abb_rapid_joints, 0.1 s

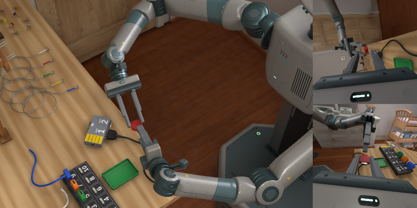R joints 61 69 -66 98 -42 49 -67, 623 -279 153, 27 87 -42, 95 -32 -5, 39. L joints 58 -2 -38 61 -79 80 -154, 644 -215 164, -31 -91 -29, 5 29 -96, 46. Torso joints 595. Camera 1209 586 1614, -38 -48 -79, -78 63 -1
T_ROB_R: MoveAbsJ [61.0,68.7,-66.1,98.3,-42.4,49.2,-66.8], vmax, fine, tool0;
T_ROB_R: g_MoveTo 38.8;
T_ROB_L: MoveAbsJ [58.1,-2.5,-38.2,60.6,-79.5,79.7,-153.7], vmax, fine, tool0;
T_ROB_L: g_MoveTo 46.0;
Set_torso [594.8];

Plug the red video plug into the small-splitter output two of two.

T_ROB_R: g_MoveTo 28.9;
T_ROB_L: MoveAbsJ [56.1,-3.3,-36.5,58.5,-77.4,79.4,-157.3], vmax, fine, tool0;
